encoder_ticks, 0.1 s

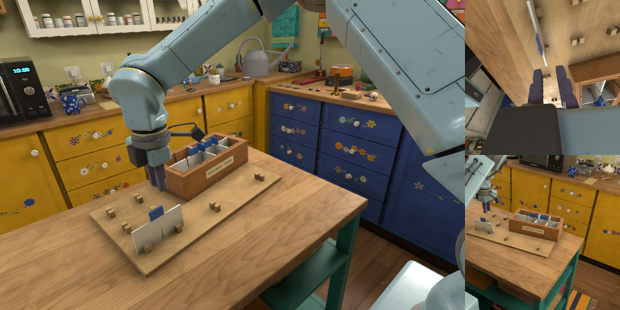R joints 12 44 51 100 -58 66 -61, 548 182 1005, 1 0 -100, 99 12 1, 20. Torso joints 562. Base. Camera 102 328 1279, 72 -53 -44, -61 -79 -5
2188,2544,2623,3181,1386,2796,1359,20,562,0,0,2048

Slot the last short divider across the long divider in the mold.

2187,2559,2632,3194,1363,2785,1373,20,563,0,0,2048
